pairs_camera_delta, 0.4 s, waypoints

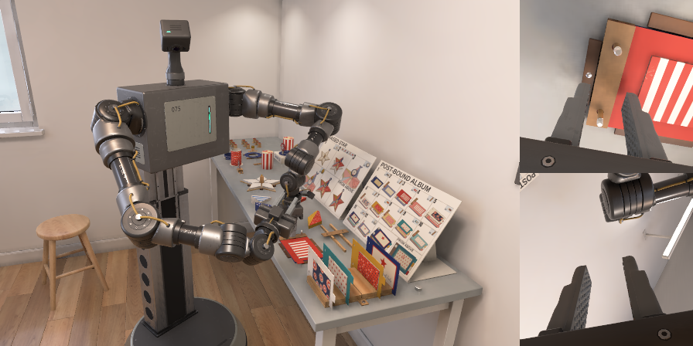R 86 80 1147, 46 -60 66, -89 -37 28, 32. L 117 220 1438, -1 94 34, 28 33 -90, 32. Base. Camera 731, 1 -94 -34

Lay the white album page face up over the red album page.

R: position x=+4 y=+86 z=+39 rotation rx=-0.2 ry=-1.2 rz=+0.2 | L: position x=+10 y=-90 z=-91 rotation rx=+0.2 ry=+26.7 rz=+10.0 | base forward=+0 left=+0 turn_left=+0.0
